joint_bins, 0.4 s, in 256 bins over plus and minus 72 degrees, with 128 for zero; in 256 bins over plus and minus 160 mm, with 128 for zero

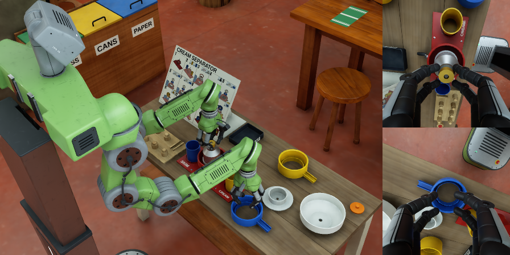R joints 18 -15 53 70 52 -137 -79, 453 -317 860, 0 0 -100, -39 92 0, 30, tips 19 -23 146, 18 23 147, -18 23 147, -18 -23 146. L joints -30 27 17 70 117 152 152, 527 -56 921, -1 0 -100, -99 -10 1, 23, tips 19 20 147, 18 -20 147, -18 -20 147, -18 20 147. Torso joints 741. Base. Camera -311 -1011 2174, 45 58 -68, 74 -66 -7

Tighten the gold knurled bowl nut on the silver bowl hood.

128 128 128 128 128 128 128 60 128 128 128 128 128 128 128 128 128 128 128 128 128 129 127 128 128 128 133 39 128 126 128 128 131 128 128 130 128 128 126 128 128 128 128 128
